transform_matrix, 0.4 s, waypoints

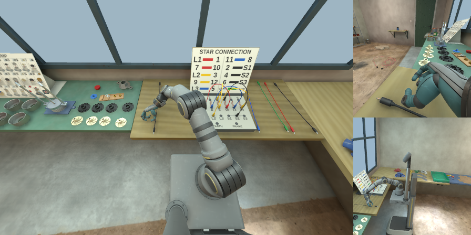R 385 331 35, -69 6 -72, 8 100 1, 13, tips 14 21 91, 14 58 91, 5 36 62. Base. Head 0 57. Camera 10 159 664, 54 0 -84, 0 -100 0
matrix: -0.721 0.078 -0.688 0.385 0.049 0.997 0.062 0.331 0.691 0.011 -0.723 0.035; gripper: 0.013; thumb: 0.014 0.021 0.091; index: 0.014 0.058 0.091; middle: 0.005 0.036 0.062
base: 0.000 0.000 0.000
head: -0.002 0.999

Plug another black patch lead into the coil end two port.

matrix: -0.696 0.012 -0.718 0.375 0.012 1.000 0.006 0.337 0.718 -0.005 -0.696 0.037; gripper: 0.014; thumb: 0.014 0.022 0.091; middle: 0.006 0.036 0.062
head: -0.003 0.999
